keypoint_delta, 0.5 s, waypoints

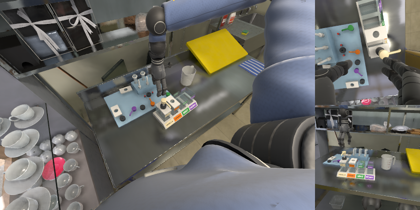R -1 534 527, 0 100 0, 36 0 -93, 82, tips 0 -53 176, 15 51 178, -15 51 178. Head -24 53. Camera 806, 0 80 59, 100 0 0

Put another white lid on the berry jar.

R342544497561499508437500491t500499500i500500500m500501500 E500500
